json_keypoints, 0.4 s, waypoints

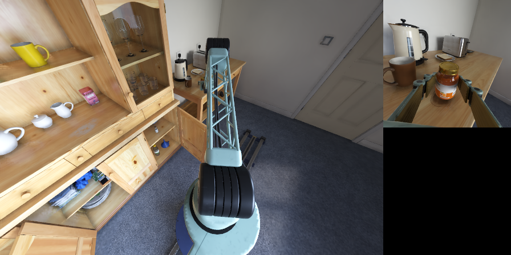R 748 -991 853, 62 -71 -34, -75 -66 0, 70. Camera 28 148 1584, 41 -53 -74, -79 -61 0
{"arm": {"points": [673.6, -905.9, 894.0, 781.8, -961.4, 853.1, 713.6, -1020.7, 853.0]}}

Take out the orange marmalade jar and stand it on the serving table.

{"arm": {"points": [674.4, -904.7, 892.2, 779.0, -963.2, 851.2, 718.1, -1016.3, 851.3]}}
